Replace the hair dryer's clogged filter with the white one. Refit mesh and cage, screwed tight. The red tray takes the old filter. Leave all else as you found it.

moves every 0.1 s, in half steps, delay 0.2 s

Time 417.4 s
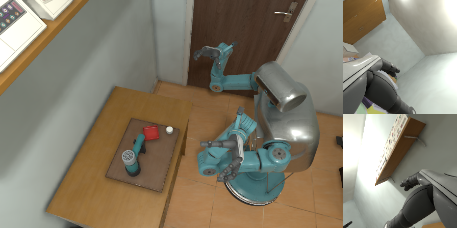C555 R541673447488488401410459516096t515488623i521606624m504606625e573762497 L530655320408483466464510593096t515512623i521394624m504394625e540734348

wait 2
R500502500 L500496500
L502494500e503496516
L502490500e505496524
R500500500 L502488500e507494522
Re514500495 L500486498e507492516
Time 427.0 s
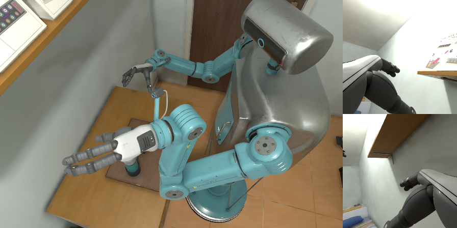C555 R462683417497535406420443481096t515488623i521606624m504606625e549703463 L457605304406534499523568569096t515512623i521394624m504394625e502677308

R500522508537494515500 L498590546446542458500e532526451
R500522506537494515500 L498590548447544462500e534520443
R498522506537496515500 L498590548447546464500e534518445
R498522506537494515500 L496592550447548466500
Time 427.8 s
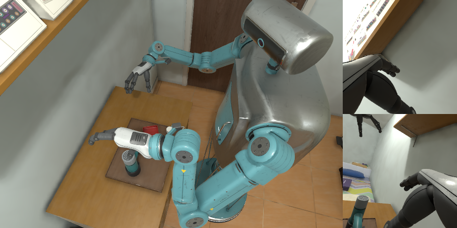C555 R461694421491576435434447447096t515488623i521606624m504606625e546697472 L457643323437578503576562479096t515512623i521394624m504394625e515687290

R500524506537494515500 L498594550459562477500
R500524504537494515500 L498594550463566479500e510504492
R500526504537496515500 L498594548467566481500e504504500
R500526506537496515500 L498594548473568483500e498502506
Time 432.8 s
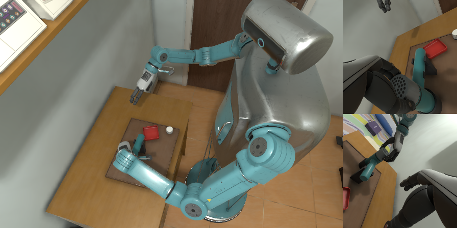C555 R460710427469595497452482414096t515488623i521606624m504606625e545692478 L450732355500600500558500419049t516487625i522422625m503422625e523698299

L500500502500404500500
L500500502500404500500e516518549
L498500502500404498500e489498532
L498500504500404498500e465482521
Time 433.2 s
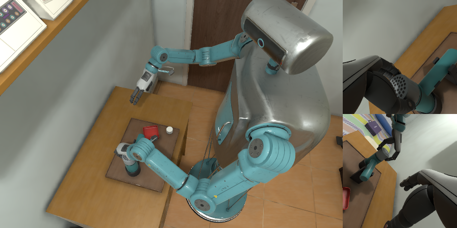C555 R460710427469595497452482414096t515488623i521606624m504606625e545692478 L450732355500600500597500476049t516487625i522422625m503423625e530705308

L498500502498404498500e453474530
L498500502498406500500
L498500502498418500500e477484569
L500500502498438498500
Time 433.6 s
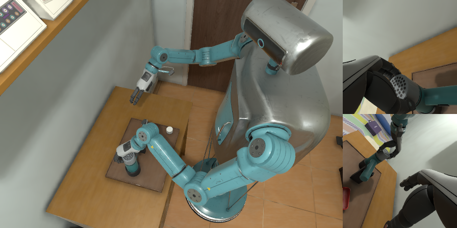C555 R460710426469595497452482414096t515488623i521606624m504606625e545692478 L449732355499600500590500544049t516487624i522423625m503423625e523701316

L500500502500462498500
hold
hold
hold
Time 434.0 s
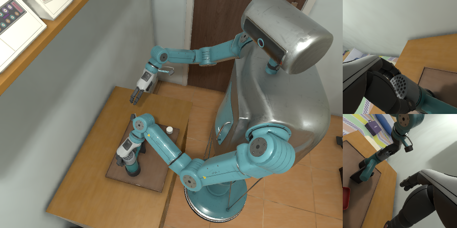C555 R460710426469595497452482414096t515488623i521606624m504606625e545692478 L449732355499600501572500569049t516487624i522423625m503423625e521699323

L500498502t501477496i499516497m501508498
Lt500501500i500501500m500501500
Li500499500m500499500
L500498502500502500500t500501500i500498500m500499500
L502500502500516500500t500501500i500498500m500498500
L502500502500536500500t500502500i500498500m500498500
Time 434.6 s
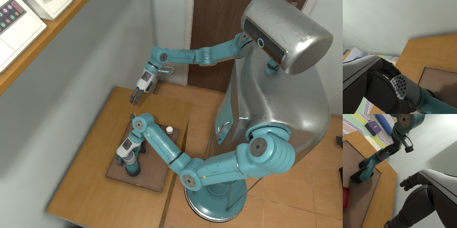C555 R460710426469595497452482414096t515488623i521606624m504606625e545692478 L449732355500600500572500569054t516489625i522420626m503421625e521699324

L502502500500562500500t500507500i500492500m501492500
L502502500500582500500t499507500i499490500m501488500
L502500498500592500500t499505500i499494500m501491500e507496410
L502500498500594500500t499501500m500498500
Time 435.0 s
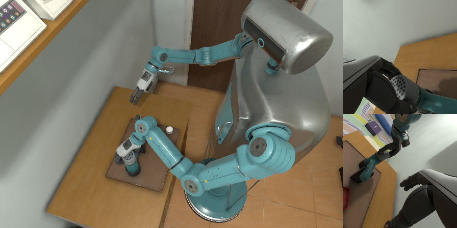C555 R460710427469595497452482414096t515488623i521606624m504606625e545692478 L450732355500600500591500541063t516493625i522415626m503415626e523701313

L502500498500594500500
L502500500500596498500t500499500i500501500
L500500498500596498500t500499500
L500500496502596500500m500501500
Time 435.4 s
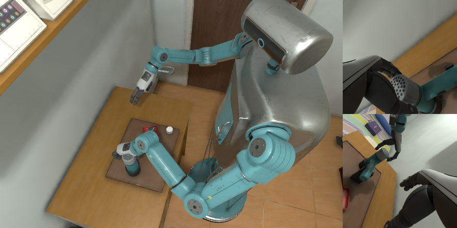C555 R460710426469595497452482414096t515488623i521606624m504606625e545692478 L450732355500600499596500473070t515496625i521411626m504410626e523696295

L500500496502594500500
L500500498502594498500
L498500498502594498500
L498498498502596500500
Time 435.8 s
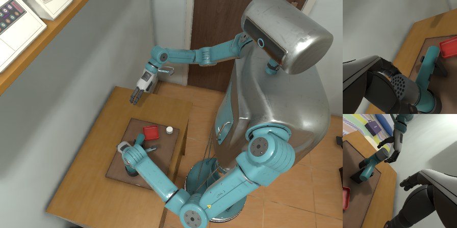C555 R460710426469595497452482414096t515488623i521606624m504606625e545692478 L451732355500600499556499417069t515495625i521412626m504411626e516687289

L500498498500596500500
L500498498500590500500
L500498500500572500500
L500498500500550500500
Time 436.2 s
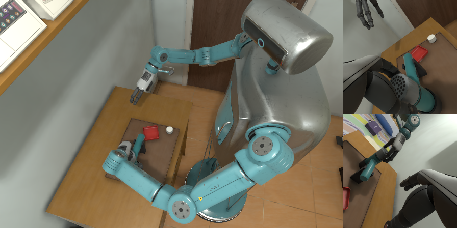C555 R460710426469595497452482414096t515488623i521606624m504606625e545692478 L451732354500600500490500400069t515495625i521412626m504411626e505679300

L500500500500526500500
hold
hold
hold
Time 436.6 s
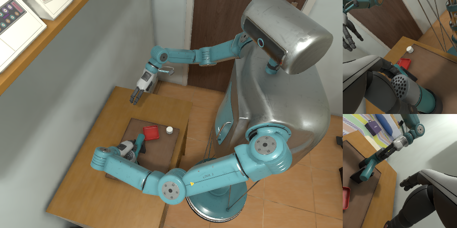C555 R460710427469595497452482414096t515488623i521606624m504606625e545692478 L451732355500600500460500408069t515495625i521412626m504411626e501676306

Lt500495500i500504500m500506500
Lt500490500i500510500m500511500
Lt500489500i500511500m500512500
Lt500490500i500511500m500513500
Lt500501500i500500499m500501500
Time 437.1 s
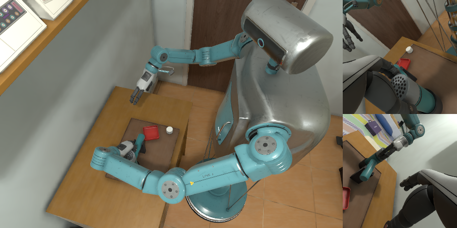C555 R460710427469595497452482414096t515488623i521606624m504606625e545692478 L451732354500600500460500408056t515489625i521418626m504419626e501675307

Lt501485498i500509499m501505498
Lt502468493i499519496m501509496
Lt504457487i499527493m501515495
L500500498500492500500
L500500500500476500500t504457486i499530492m500518495
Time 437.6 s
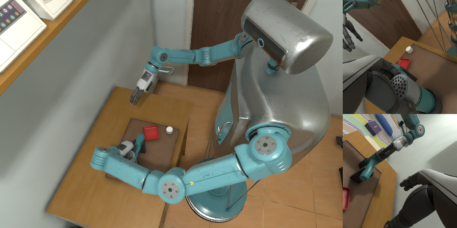C555 R460710427469595497452482414096t515488623i521606624m504606625e545692478 L450732354500600500460500408050t515486624i521421625m504421625e501676307

L500500500500452500500
L500500500500428500500
L500500500500412500500
L500500502500406500500
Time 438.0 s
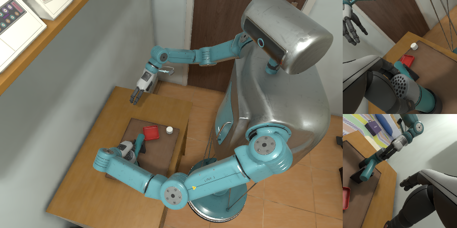C555 R460710427469595497452482414096t515488623i521606624m504606625e545692478 L450732354500600500485500401049t515486625i521421625m503422625e507681297

L500500502500404500500
L500500502502404500500
L500500502502404500500
L498500502500404500500
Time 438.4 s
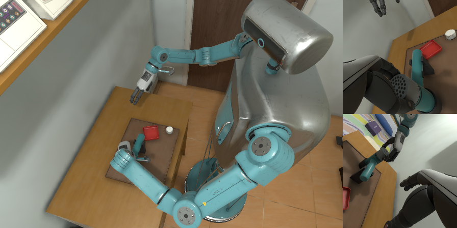C555 R460710427469595497452482414096t515488623i521606624m504606625e545692478 L450732355500600499551499414049t515486625i521421625m503422625e517688288

L498500502500404500500
L498500502500404500500
L496500502500404500500
L496500502498404500500
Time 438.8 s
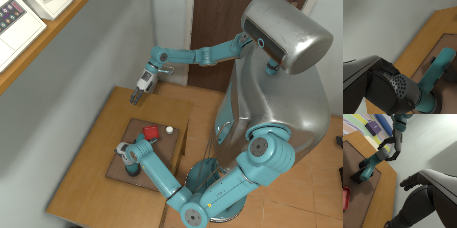C555 R460710427469595497452482414096t515488623i521606624m504606625e545692478 L450732355500600500594500467049t515486625i521421625m503422625e522695295

L498500500498404500500
L498500500498404500500
L498500500498416500500
L500500500498438500500
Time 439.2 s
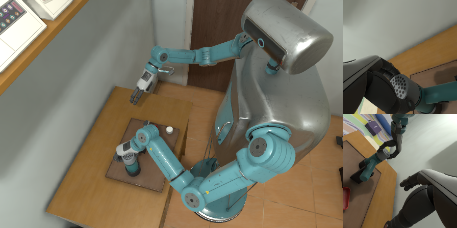C555 R460710427469595497452482414096t515488623i521606624m504606625e545692478 L450732355500600500596500527049t515486625i521421625m503422625e522699308

L500500500498462500500
hold
hold
L500500500500500500500
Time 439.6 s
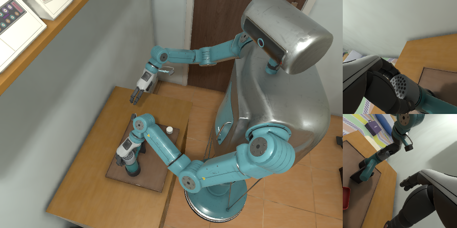C555 R460710427469595497452482414096t515488623i521606624m504606625e545692478 L449731355500600500572500569049t515486625i521421625m503422625e520698323

hold
Lt501477496i500515498m501509499
Lt501500500i500501500m500501500
L500498500t500501500i500499500m500499500
Lt500501500i500498500m500498500
L500500502500510500500t500501500i500498500m500498500
L500502502500526500500t500501500i500497500m500497500
L502502500500548500500t500508499i500492500m500492499
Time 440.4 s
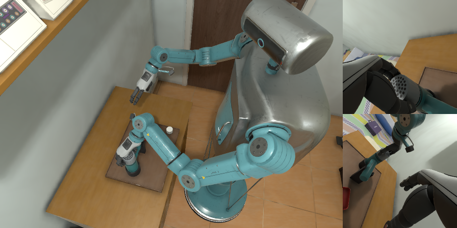C555 R460710427469595497452482414096t515488623i521606624m504606625e545692478 L449731355500600500574500567055t515489625i521419625m503420626e520698322

L502502500500572500500i500491500m501489499
L502500500500588500500t500505500i500495500m501493500e509498412
L502500500500594500500t500501500m501499500
L502500500500594500500i500501500
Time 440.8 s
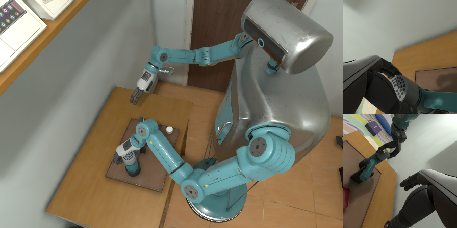C555 R460710427469595497452482414096t515488623i521606624m504606625e545692478 L450732355500600499597500525071t515496624i521410625m504410625e522700309

L502500500502594498500t500499500
L502500500502596498500t500499500
L502500498502596500500
L500500496502594500500
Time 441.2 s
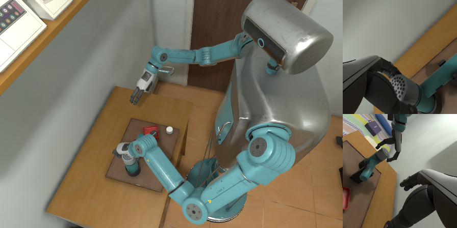C555 R460710427469595497452482414096t515488623i521606624m504606625e545692478 L450732355500600499590499457069t515495624i521411625m504412625e521694293

L500498496502594498500
L498498498502596498500
L498498498500596500500
L500500500500594500500
